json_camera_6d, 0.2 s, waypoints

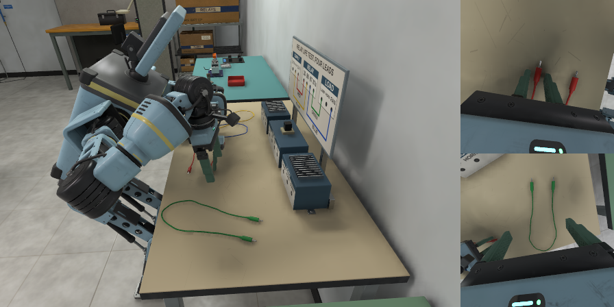R -43 30 741, 20 84 50, -13 53 -84, 110. L -79 53 1055, 0 98 21, -100 -2 9, 28. Base. Camera 1467, -3 -85 -53
{"right": {"position": [-0.043, 0.030, 0.741], "rotation": [0.972, -0.104, -0.212, -0.127, 0.527, -0.840], "gripper": 0.110}, "left": {"position": [-0.079, 0.053, 1.055], "rotation": [-0.090, 0.206, -0.974, -0.996, -0.015, 0.088], "gripper": 0.028}, "base": [0.000, 0.000, 0.000]}

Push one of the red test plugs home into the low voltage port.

{"right": {"position": [-0.043, 0.030, 0.740], "rotation": [0.972, -0.104, -0.213, -0.127, 0.527, -0.840], "gripper": 0.110}, "left": {"position": [-0.080, 0.055, 1.056], "rotation": [-0.091, 0.206, -0.974, -0.996, -0.014, 0.090], "gripper": 0.028}, "base": [0.000, 0.000, 0.000]}
